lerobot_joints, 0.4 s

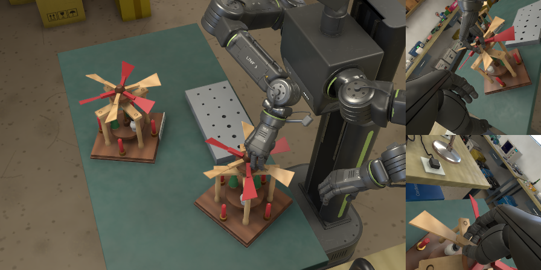R joints 115 -15 -94 95 76 -71 84, 352 245 219, 0 0 -100, 84 55 0, 6, tips 12 29 104, 21 47 105, 6 49 105, -8 34 48, -18 34 43. L joints 72 137 -60 128 136 -67 -44, 236 423 262, 0 0 -100, -82 58 0, 36, tips 12 -15 104, 18 -63 105, 3 -64 105, -10 -64 102, -23 -66 92. Torso joints 664. Base. Camera 739 935 1233, -21 -62 -75, -94 33 -1
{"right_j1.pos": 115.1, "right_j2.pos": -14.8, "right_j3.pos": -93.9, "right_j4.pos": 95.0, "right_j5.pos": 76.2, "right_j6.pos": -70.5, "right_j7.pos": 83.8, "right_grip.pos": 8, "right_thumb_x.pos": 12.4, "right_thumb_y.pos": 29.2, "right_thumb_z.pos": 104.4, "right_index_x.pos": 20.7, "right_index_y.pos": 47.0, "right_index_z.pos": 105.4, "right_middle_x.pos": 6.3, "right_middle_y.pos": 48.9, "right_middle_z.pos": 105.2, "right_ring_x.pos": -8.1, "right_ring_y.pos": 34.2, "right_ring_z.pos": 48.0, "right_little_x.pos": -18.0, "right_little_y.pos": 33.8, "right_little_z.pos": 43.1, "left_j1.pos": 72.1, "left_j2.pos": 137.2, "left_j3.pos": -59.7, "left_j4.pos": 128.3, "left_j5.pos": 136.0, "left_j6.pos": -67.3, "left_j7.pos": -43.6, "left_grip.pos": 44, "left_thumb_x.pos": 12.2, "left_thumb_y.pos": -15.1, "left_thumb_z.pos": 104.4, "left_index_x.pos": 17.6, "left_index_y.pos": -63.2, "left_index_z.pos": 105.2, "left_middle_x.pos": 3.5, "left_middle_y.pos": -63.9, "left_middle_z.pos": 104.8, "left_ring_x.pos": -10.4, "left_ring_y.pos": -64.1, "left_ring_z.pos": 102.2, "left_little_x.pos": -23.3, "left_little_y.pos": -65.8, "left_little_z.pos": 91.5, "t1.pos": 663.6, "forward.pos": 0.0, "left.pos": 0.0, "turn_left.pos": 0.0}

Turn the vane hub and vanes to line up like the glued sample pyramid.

{"right_j1.pos": 115.6, "right_j2.pos": -15.5, "right_j3.pos": -94.0, "right_j4.pos": 94.5, "right_j5.pos": 76.1, "right_j6.pos": -71.6, "right_j7.pos": 85.6, "right_grip.pos": 0, "right_thumb_x.pos": 16.1, "right_thumb_y.pos": 47.2, "right_thumb_z.pos": 97.4, "right_index_x.pos": 18.3, "right_index_y.pos": 37.6, "right_index_z.pos": 101.5, "right_middle_x.pos": 5.1, "right_middle_y.pos": 39.9, "right_middle_z.pos": 101.1, "right_ring_x.pos": -8.1, "right_ring_y.pos": 35.3, "right_ring_z.pos": 46.8, "right_little_x.pos": -18.0, "right_little_y.pos": 35.0, "right_little_z.pos": 42.9, "left_j1.pos": 72.1, "left_j2.pos": 137.2, "left_j3.pos": -59.7, "left_j4.pos": 128.3, "left_j5.pos": 136.0, "left_j6.pos": -67.3, "left_j7.pos": -43.6, "left_grip.pos": 45, "left_thumb_x.pos": 12.0, "left_thumb_y.pos": -14.9, "left_thumb_z.pos": 104.4, "left_index_x.pos": 17.6, "left_index_y.pos": -62.9, "left_index_z.pos": 105.3, "left_middle_x.pos": 3.5, "left_middle_y.pos": -63.8, "left_middle_z.pos": 104.8, "left_ring_x.pos": -10.5, "left_ring_y.pos": -64.8, "left_ring_z.pos": 102.2, "left_little_x.pos": -23.3, "left_little_y.pos": -65.8, "left_little_z.pos": 91.5, "t1.pos": 663.6, "forward.pos": 0.0, "left.pos": 0.0, "turn_left.pos": 0.0}
